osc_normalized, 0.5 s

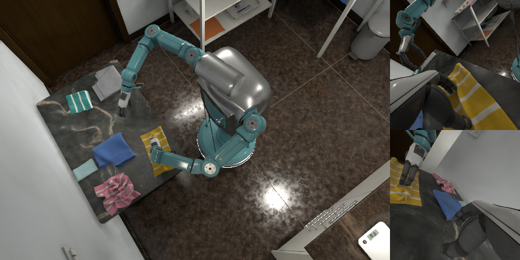R 547 -335 849, 16 8 -98, 85 49 18, 55, tips 15 12 124, 21 82 126, 4 82 125. L 521 -53 773, 0 0 -100, 20 98 1, 70, tips 15 -4 125, 21 -89 125, 4 -89 125. Base. Camera 620 533 2409, -19 -31 -93, -81 59 -3

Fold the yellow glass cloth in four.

[0.000, 0.000, 0.000, 0.000, 0.000, 0.000, -0.15, 0.000, 0.000, 0.000, 0.000, 0.000, 0.000, 0.000, 0.000, 0.000, -0.001, 0.001, -0.065, 0.000, 0.000, 0.000, -0.46, 0.000, 0.000, 0.000, 0.000, 0.000, 0.000, 0.000, 0.000, 0.000, 0.000, 0.000, 0.000]
